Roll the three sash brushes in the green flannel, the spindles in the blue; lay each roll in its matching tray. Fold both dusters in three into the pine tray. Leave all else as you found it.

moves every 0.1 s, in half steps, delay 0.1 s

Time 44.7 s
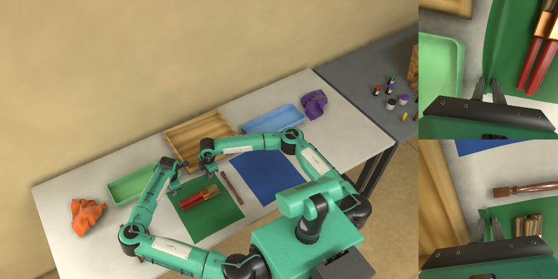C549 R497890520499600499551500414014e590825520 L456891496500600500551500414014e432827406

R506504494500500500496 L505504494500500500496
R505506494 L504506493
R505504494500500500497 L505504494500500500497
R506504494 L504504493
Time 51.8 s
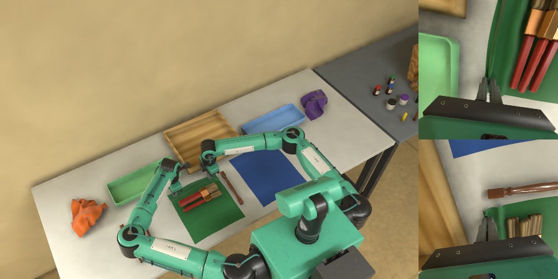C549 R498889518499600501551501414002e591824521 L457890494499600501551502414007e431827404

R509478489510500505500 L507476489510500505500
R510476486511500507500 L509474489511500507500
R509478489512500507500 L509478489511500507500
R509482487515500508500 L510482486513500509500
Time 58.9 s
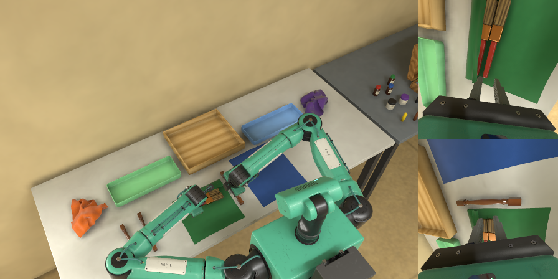C549 R525875496485595526549530418019e611809527 L480876470487597523546526415024e427823384

R555498544479500487496 L533502534473506485500
R555496544479500487500 L533502532473506485500
R555498544479502487495 L533504532475504487497
R555498544480502489500 L532518530481504491500
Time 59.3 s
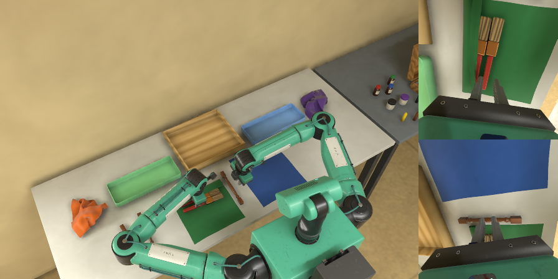C549 R535875504493599513550514415010e625812530 L486877476497600506545507411021e430823399

R553498542480500489500 L530532524488502493500e516504552
R545496537483500491500 L524536518e514502538
R530496524488500493500 L516530510e509508522
R516498512 L507518504e503510510
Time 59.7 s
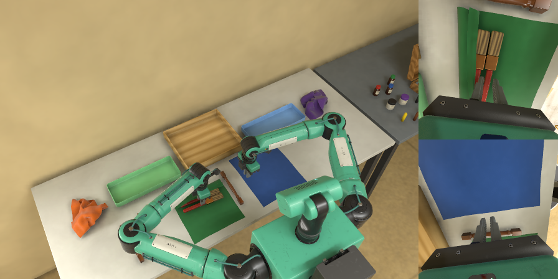C549 R544874512500600499551500414010e635814531 L491885481500600500544500410021e433824407

R507498502499500498503 L502504499e501504502
R502498499501500498503 Le500506500
R499498498500500500496
hold
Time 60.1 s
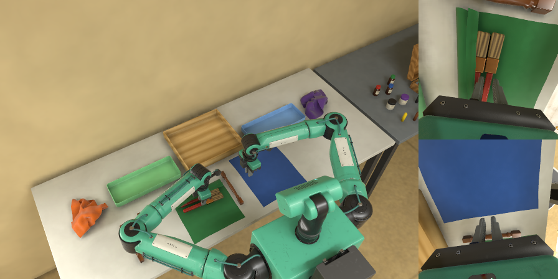C549 R544874513500600499551499414008e635814531 L491885481500600501544500410021e433825408

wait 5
R501498498
hold
hold
hold
L504508499500502500500
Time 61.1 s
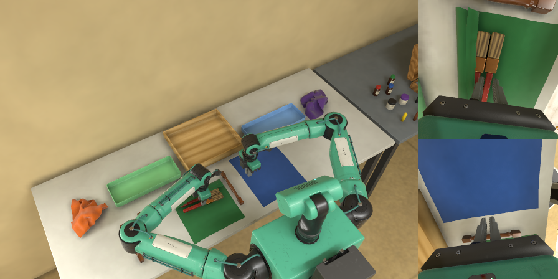C549 R544874513500600499551499414008e635814531 L491885481500600501544500410021e433825408

L508518498498502501500
L505524496498502501500
L504522499
L502514499
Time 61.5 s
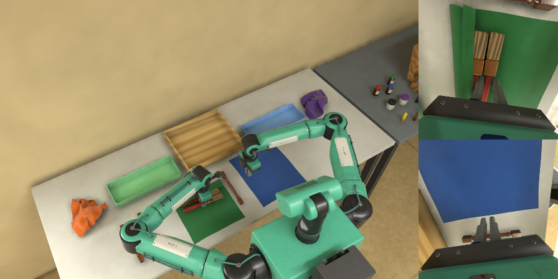C549 R544874513500600499551499414008e635814531 L491890480500600499543500410021e433827408

hold
hold
L501498498
L501498498500500500479
hold
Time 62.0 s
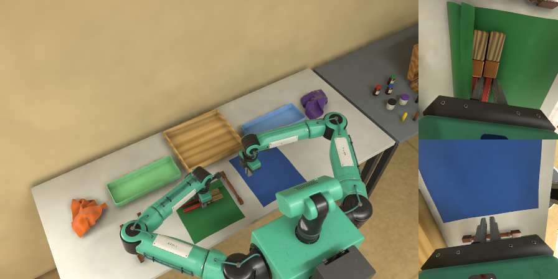C549 R544874513500600499551499414008e635814531 L491890480500600500543500410020e433828408

hold
hold
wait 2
L502484499
L502468499
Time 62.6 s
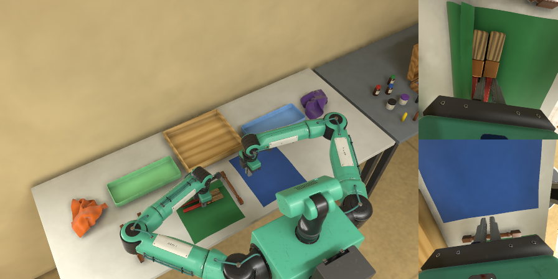C549 R544874513500600499551499414008e635814531 L491889480500600500543500410015e433827408

L502452499
L501448498500496500500
L501462498500480500500e498480501
L502484499500460500500e504488505
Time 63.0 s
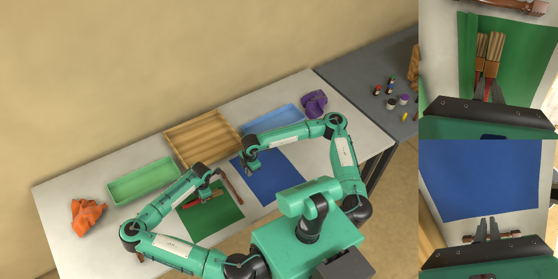C549 R544874512500600499551499414008e635814531 L491881480500600500548500412015e433823408

L500496500500436500500e501494502
L502500499500416500500
L501498498500408500500
L501498498500406500500
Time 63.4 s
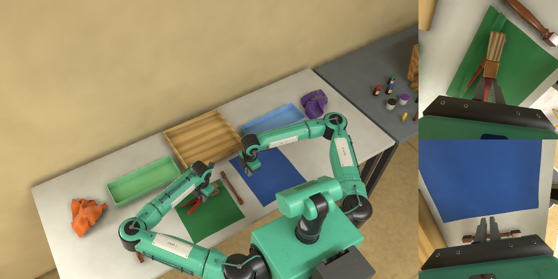C549 R544874513500600499551499414008e635814531 L491880480500600500591500459015e433823408

L501498498500404500500
L502500499501404502500e501500504
L502498499501406502500
L502498499500406500500
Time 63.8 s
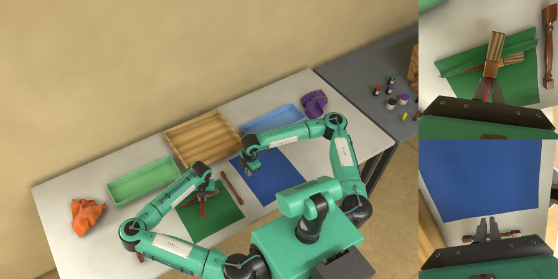C549 R544874513500600499551499414008e635814531 L491880480500600500598500519015e433823408

L501498498502404499500e501502502
L501498498502404499500
L502498499500406500500
L502498499500406500500e502500506
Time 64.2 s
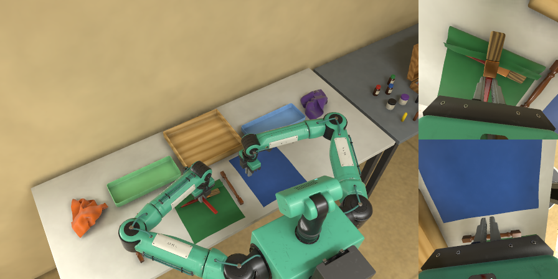C549 R544874512500600499551499414008e635814531 L491881480500600499556500583015e433824408

L502498499500406500500
L501498498500406500500
L501498498500404500500e499500502
L500498500501408502500
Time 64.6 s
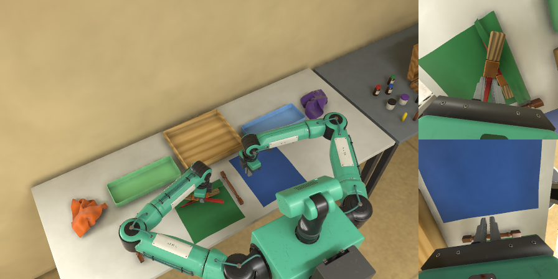C549 R544874513500600499551499414008e635814531 L491881480500600499498501600015e433823408

L502498499501424502500
L501498498500444500500
L501498498502468499500
hold
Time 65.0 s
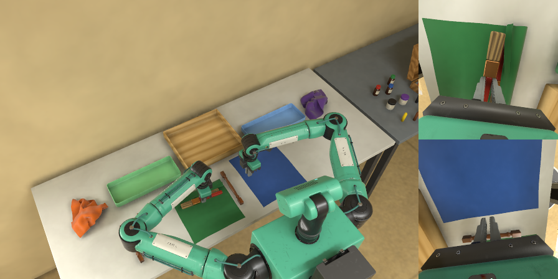C549 R544874513500600499551499414008e635814531 L491881480500600500456500590015e433824408

hold
hold
L506506500
L510514499498498501500
L513520500
